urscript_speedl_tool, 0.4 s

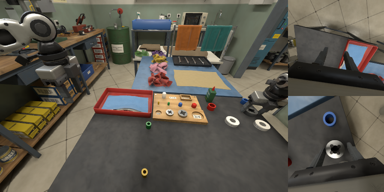R 560 417 391, 5 98 20, 97 0 -25, 68. L -253 245 311, 1 100 0, 10 0 99, 50. Base. Head 0 39. Camera 437, 0 63 78, 100 0 0

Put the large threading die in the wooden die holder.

speedl(in_tool([0.000, 0.000, 0.000, 0.00, 0.00, -0.01]), a=5) # right
rq_move(152) # right
speedl(in_tool([0.000, 0.000, 0.000, 0.00, 0.00, 0.00]), a=5) # left
rq_move(138) # left
set_base([0.000, 0.000, 0.000])
set_head([0.00, 0.00])
